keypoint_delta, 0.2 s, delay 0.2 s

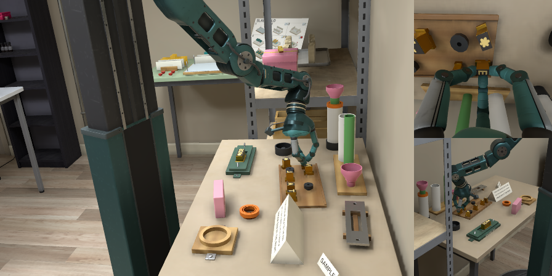R 258 607 1287, 21 98 -2, 59 -10 80, 11, tips 0 -20 152, 17 10 152, -2 1 149. Base. Camera 647, -4 36 93, 99 10 0

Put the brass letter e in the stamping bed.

R498470502513499511498501494t500507497i492495496m502499498
